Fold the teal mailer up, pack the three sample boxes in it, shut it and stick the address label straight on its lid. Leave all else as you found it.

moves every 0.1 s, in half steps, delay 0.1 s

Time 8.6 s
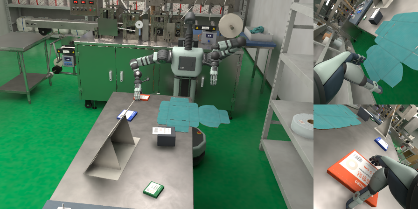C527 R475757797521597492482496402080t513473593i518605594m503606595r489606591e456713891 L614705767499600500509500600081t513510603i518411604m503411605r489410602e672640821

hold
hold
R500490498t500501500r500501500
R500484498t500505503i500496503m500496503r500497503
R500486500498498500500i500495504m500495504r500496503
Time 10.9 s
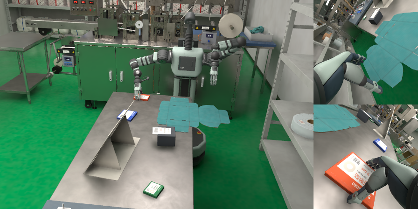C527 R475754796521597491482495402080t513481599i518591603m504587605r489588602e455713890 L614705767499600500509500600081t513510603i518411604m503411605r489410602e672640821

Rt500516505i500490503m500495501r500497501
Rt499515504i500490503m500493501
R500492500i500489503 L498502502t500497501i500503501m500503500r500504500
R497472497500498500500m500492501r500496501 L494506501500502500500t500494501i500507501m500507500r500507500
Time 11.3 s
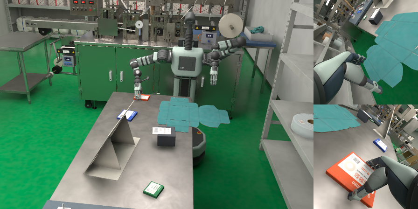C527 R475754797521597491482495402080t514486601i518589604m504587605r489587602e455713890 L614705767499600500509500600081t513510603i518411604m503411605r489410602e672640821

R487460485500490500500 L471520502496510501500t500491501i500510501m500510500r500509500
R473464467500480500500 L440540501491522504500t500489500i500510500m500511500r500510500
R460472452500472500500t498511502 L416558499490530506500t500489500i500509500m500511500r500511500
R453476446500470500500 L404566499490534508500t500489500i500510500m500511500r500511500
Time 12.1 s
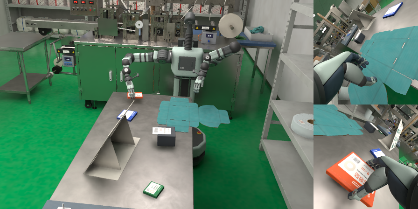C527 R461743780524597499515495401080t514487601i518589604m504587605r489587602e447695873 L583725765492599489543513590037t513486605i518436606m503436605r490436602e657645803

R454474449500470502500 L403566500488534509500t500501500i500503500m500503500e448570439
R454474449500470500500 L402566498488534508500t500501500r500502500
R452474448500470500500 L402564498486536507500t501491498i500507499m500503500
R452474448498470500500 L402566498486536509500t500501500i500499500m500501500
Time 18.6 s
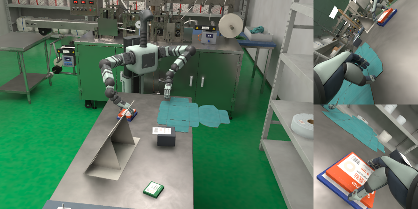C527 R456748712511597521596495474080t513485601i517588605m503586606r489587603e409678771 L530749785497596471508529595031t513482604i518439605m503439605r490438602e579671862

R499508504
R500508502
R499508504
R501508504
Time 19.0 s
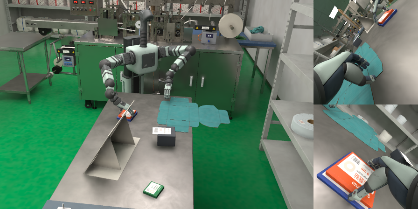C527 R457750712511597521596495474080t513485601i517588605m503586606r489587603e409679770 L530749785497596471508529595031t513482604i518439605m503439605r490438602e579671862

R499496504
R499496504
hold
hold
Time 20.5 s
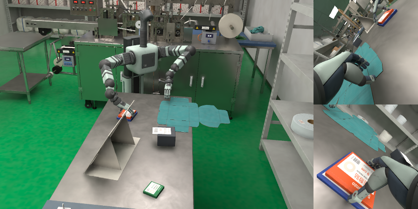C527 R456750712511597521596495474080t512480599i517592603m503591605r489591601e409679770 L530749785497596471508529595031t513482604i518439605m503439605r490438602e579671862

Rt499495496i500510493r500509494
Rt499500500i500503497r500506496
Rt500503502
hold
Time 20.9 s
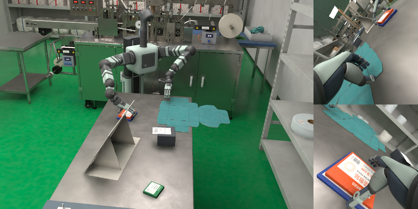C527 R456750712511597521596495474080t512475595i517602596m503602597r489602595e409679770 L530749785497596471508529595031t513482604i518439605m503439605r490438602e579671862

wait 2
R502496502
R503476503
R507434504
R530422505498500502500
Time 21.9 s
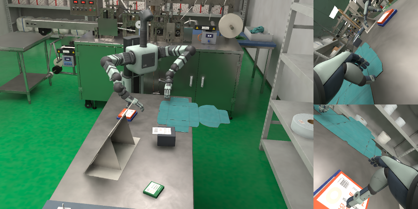C527 R474740712509598515596495473080t513477595i517602597m503603597r489602594e412673770 L530749785497596471508529595031t513482604i518439605m503439605r490438602e579671862

R634522504487506505500
R630520505487506503500
R634518506487504503500
R633520504487504503500
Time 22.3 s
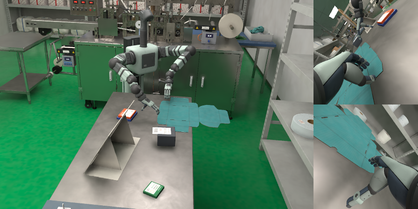C527 R502745713506600507595496470080t513477595i517602597m503603597r489602594e428674766 L530749785497596471508529595031t513482604i518439605m503439605r490438602e579671862

R631520503487506505500e615530500
R608516504489504504500
R558508505
hold
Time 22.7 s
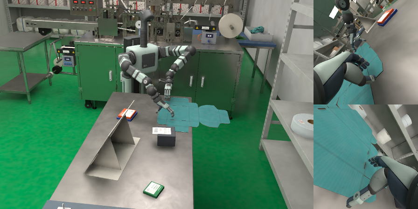C527 R527750713503600499594497467080t513477595i517602597m503603597r489602594e450678766 L530749785497596471508529595031t513482604i518439605m503439605r490438602e579671862

hold
hold
hold
hold
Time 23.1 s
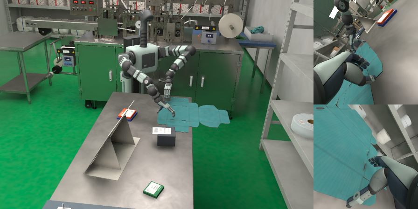C527 R527749713504600499594496467080t513477595i517602597m503603597r489602594e452679766 L530748785497596471508529595031t513482604i518439605m503439605r490438602e579671862

Rt500501501i500498501m500499500
Rt500504504i500494504m500496503r500498502
Rt501509506i500490506m500492505r500495504
Rt502511506i500490506m500490507r500493505
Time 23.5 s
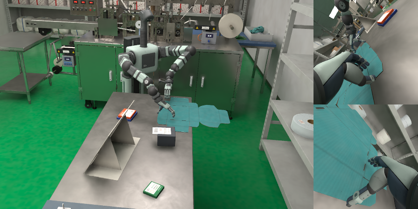C527 R527749713503600499594496467080t513479598i517599599m503600599r489602595e452679766 L530749785497596471508529595031t513482604i518439605m503439605r490438602e579671862

Rt500509504i500492504m500491505r500492505
Rr500492504
hold
hold
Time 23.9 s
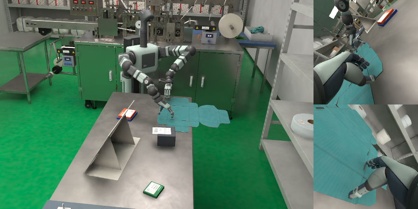C527 R527749713503600499594496467080t513489603i517589604m503590605r489592601e452679766 L530749785497596471508529595031t513482604i518439605m503439605r490438602e579671862

hold
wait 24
R500512502
R500538500500502500500
R502550500
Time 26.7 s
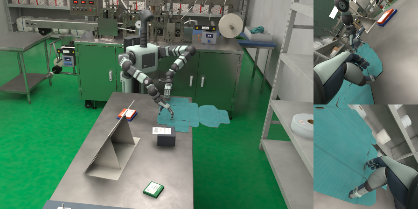C527 R527750713503600499594496467080t513489603i517589604m503590605r489590602e452679766 L530749785497596471508529595031t513482604i518439605m503439605r490438602e579671862

R500536500
R497532503
R495534503t500504501
R495536503t500505502m500503501
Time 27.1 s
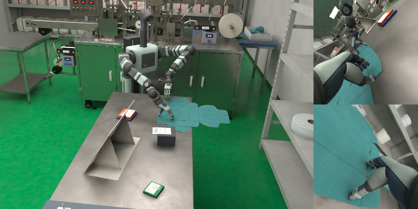C527 R528754712504600498594495466080t513486602i517589604m504587605r489590602e455683766 L530748786497595470508530595031t513482604i518439605m503439605r490438602e579671862

R493538503t500506502m500504501
Rt500507502m499505501
Rt500508503m499506501
Rt500509503
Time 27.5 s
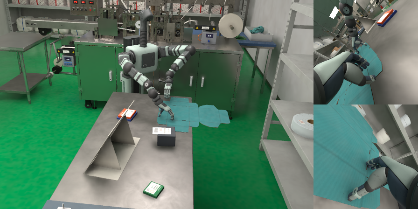C527 R528754712505600497594495466080t513485602i517589604m504587605r489590602e455683766 L530748786497596470508530595031t513482604i518439605m503439605r490438602e579671862

Rt500510503m499507501
hold
Rt499511503m499508500 L501508496
Rm499508500 L501522496
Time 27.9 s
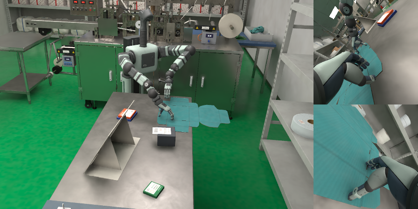C527 R528754712505600497594494466080t513486602i517589604m504587605r489590602e455683766 L530748786497595470508530595031t513482604i518439605m503439605r490438602e579671862

Rt499511503m499508500 L501530494500498500500
Rt499512503m499509500 L502526492
L501518488
Rt499513503m499506499 L500510484
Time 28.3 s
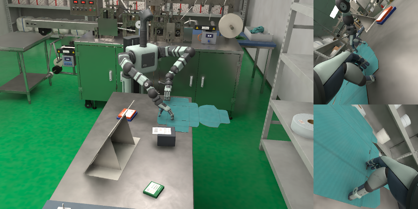C527 R528754712505600498594495466080t513486602i517589604m503593606r489590602e455683766 L530753785498595470507530595031t513482604i518439605m503439605r490438602e579674860

Rt499514504 L498506481
Rt500515504m499500500 L499506479t500501501
R493536503t500516504m500498501 L499506479
Rm500496501 L499506479
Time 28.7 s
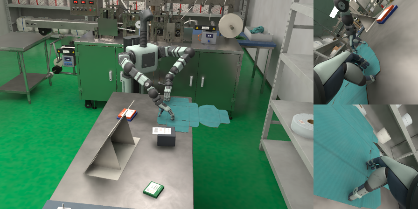C527 R528754712503600498594496466080t512486602i517589604m502597604r489590602e456683766 L530753782498595470507530595031t513482604i518439605m503439605r490438602e578675859

Rt501516504i501500500m500495501 L499504479502500498500
Rt501516504m501493502 L500498482504500499500t500497500
Rm501491502 L500488484511500498500
R493538503t501517504m501490502 L500476482519500498500t499493499
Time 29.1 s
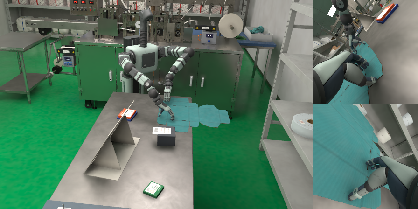C527 R528754712503600498594496466080t512486602i518589604m503597604r489590602e456683767 L529753779498596473508527596037t513488605i518439605m503439605r490438602e576674857

Rm501489502 L500464473525500498500t499490499
Rt501518505m501488503 L498458463532498495500t499488499
Rt501519505m501487503 L497454452534498495500t499486498
Rm501486503 L495458441525498498500t499483498
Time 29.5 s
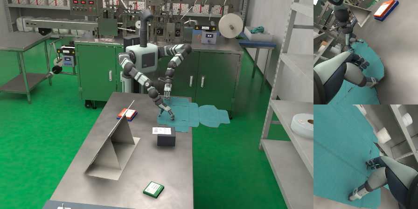C527 R528754712503600498594496466080t512486602i518589604m503596604r489590602e456683767 L529745775500600493508507599041t513492605i518439605m503439605r490438602e569666852

Rt501519505m502485503 L499460461506500499500t499481497e476488486
Rt501520505m502485503 L503454507475500500500t500478497
Rt501520505m501485502 L508468553452502503500t500481497
Rt500521505m500485502 L508504582441504507500t500498500
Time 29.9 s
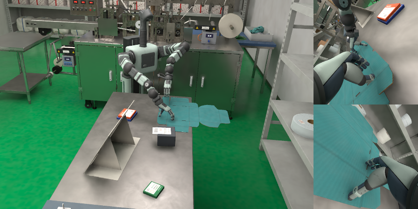C527 R528754712504600498594495466080t514486602i518589604m504593604r489590602e456683766 L529736772500599489508511599024t512475603i518439605m503439605r490438602e565661851

Rt500522505m500484502 L505538585441504509500t500507502e607598588
Rm500484502 L502548556451500509500t500510502e586638573
Rt501523505m501484503 L502550525459498507500e553650553
L503552505472498504500e519616525
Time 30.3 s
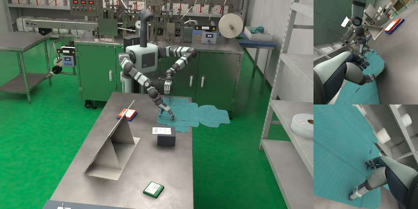C527 R528754712504600497594495466080t512487602i518589604m503591604r489590602e456683766 L530742786495588453507547588028t512480604i518439605m503439605r490438602e585677868

Rt501523505 L504558499e500574502
Rt501524505 L501546486496500499500
L496524470
L496506462
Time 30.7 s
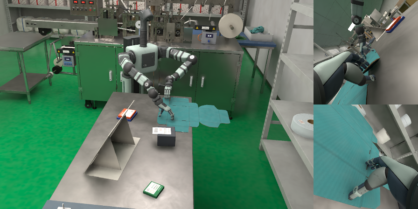C527 R528754712504600497594495466080t513487602i518589604m504590605r489590602e455683766 L530752785496584446506554584030t512482604i518439605m503439605r490438602e586694870

Rt501525505 L494502462
Rm500485503 L496504470
hold
hold
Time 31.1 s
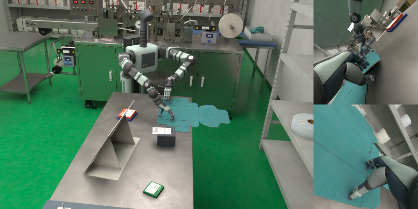C527 R528754712505600497594495466080t513487602i518589604m504590605r489590602e455683766 L529752779496584446507555584030t512482604i518439605m503439605r490438602e583694865

Rt500525505
hold
L501502496
Rt500524505m500484502 L499502494
Rt500523504 L499504494
R493538503
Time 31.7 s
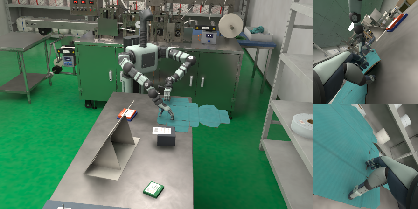C527 R528754712505600497594495466080t513488603i518589604m503590605r489590602e455683766 L529752779496584445507555583030t512482604i518439605m503439605r490438602e583694865

Rt500522504
Rm500484501
L499498496
Rt500524504 L500480492
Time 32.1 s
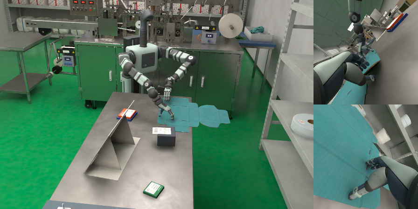C527 R528754712505600497594495466080t513487602i518589604m503590605r489590602e455683766 L529753778496584445507555583030t512482604i518439605m503439605r490438602e583694865

Rt500525505 L500460484
L498450463e495466493
Rt500526505 L494450443e485470476
Rm501486502 L493464424e474480463
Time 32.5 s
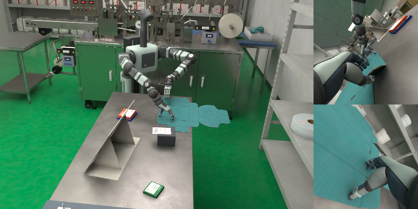C527 R528754712504600497594495466080t512487603i518589604m503588605r489590602e455683766 L529745775496584445506555583031t512483604i518439605m503439605r490438602e583689864

Rm500487502 L491484412t501499500e464494453
Rt500526504m500488502e500520498 L491514412e456516449
L494534421e452530450
Rm500489502 L497546442e461532464
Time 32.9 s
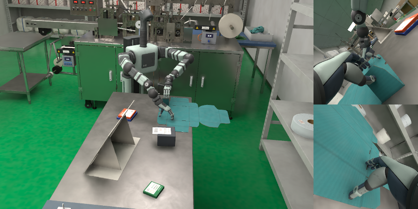C527 R528754712504600498594495466080t513488603i518589604m503588605r489590602e455683766 L528741758496584445506555583032t513484605i518439605m503439605r490438602e576688855

L498546465t500498500e472532477
L500532484t500498500e486520489
Rt500526504m500490503 Le495510497
hold
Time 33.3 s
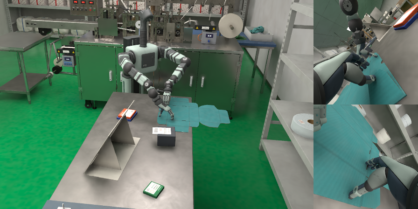C527 R528754712504600498594495466080t513489603i518589604m504588605r489590602e455683766 L527750750496584445506555583030t513482605i518439605m503439605r490438602e569694849

R495540503502500502500
Rt500526504
R495540503t500525504m499491502
Lt500501499
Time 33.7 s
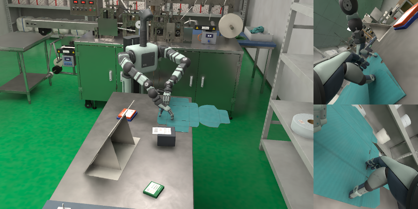C527 R528754712504600497594495466080t513489603i518589604m504588606r489590602e455683766 L527750750496584445507555583029t513481605i518439605m503439605r490438602e569694849

Rm499492502
R495538503t500524504 Lt500502500
L503504495
Rm499493501
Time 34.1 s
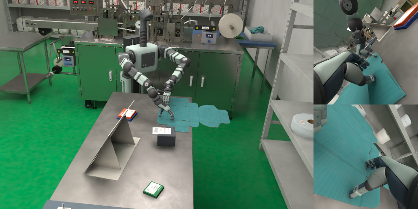C527 R527754712504600497594495466080t513490603i518589604m504588606r489590602e455683766 L527750750496584445507555583030t513481604i518439605m503439605r490438602e569694849

Lt499502500
hold
Rm500494501
Rt500507502i499492501m500495500r500495500 L502482511506500499500
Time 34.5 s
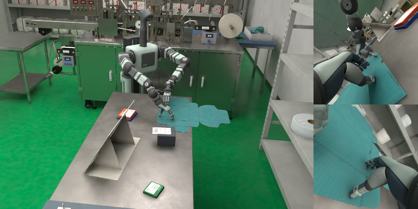C527 R528754712504600497594495466080t512489603i518589604m503588605r489590602e455683766 L527750750496584445506555583031t513483604i518439605m503439605r490438602e569694849

Rt500502501i499489501m500493500r500492500 L505444534517500498500t500501501
R493520503t500502501i500488501m500491501r500490500 L507420551517500498500
R490486506t500503501i500489500m500489501r500490500 L507420559t500499500e538440541
R487456513505506505500i500487500m500486501r500489500 L515424561502502500500e540454548
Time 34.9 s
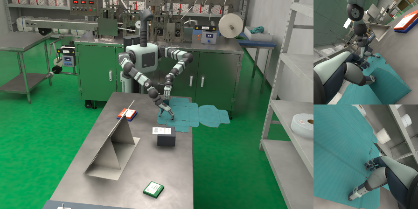C527 R528754712504600498594496466080t513487602i518579605m503585605r489581602e455683766 L528738757496588453507548588032t512484605i518439605m503439605r490438602e574685853

R486428524505518505500i500488500m500488500r500489500 L528422564498504500500e543454561
R486424542509530506500i500489500m500490500r500489500 L551428573496508501500e553460584
R486444560512540509500i500495500m500490500r500490500 L575452585494510501500e561486608
R491462568514546511500i500496500m500495500r500495500 L594474589493512503500e562506631
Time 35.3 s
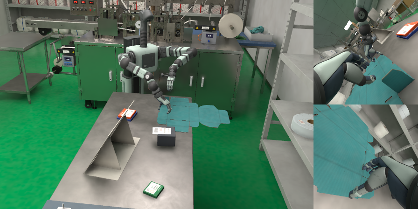C527 R525742718499600503588502452063t513490603i517563605m503569605r489567602e449673766 L536723771494587451510549586031t512482604i518439605m503439605r490438602e583675867

R497474569513548513500m500495500r500496500 L600488591493514503500e549520634
R498480571515550514500t500513503i500496500m500498500 L600498593493514503500e536526639
R500484574516548512500t501532502i500488497m500494498 L597502594493512503500e520528636
R501486574514548511500t500505500i500501500m500498500 L596506592493512503500e506526627
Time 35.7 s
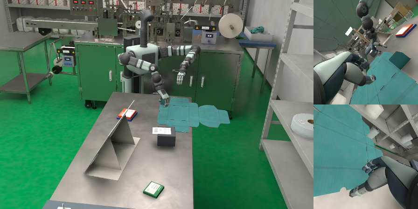C527 R524736733494599515565516426052t513496605i517559605m503563605r489562602e449665768 L556721790488584448517554583031t512482604i518439605m503439605r490438602e594678896

R501490574514548511500t500498499 L598510592492512500500e494526616
R503492575514548511500t500495498 L598512590492512500500e487524604
R503494575516548512500t500504499e553472527 L598514590493512503500e481522590
R503496575516548512500t500509499e556466533 L596516592493512503500
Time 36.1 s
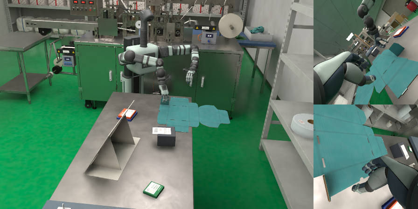C527 R524734749493596528534528410045t513503605i517561605m503561605r489561602e456661771 L577723810483581444524558578031t512482604i518439605m503439605r490438602e593683921

R504496573516550512500t500510500e555466537 L596516592493512503500
R504498556510538509500t500507500e542476530 L572510570496510501500
R500500529505520503500t500506500 L535506535
Rt500505500i500498500m500499500
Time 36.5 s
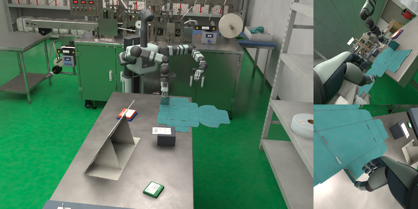C527 R526734763496593538504538407035t513513604i517561605m503561605r489561602e466654778 L594726827478579442528562573031t512482604i518439605m503439605r490438602e589686935

Rt501521495i500488497m500494498
Rt500501500i500501500m500501500
Rt499497501i500504501m500502501
Rt499492502m500503501
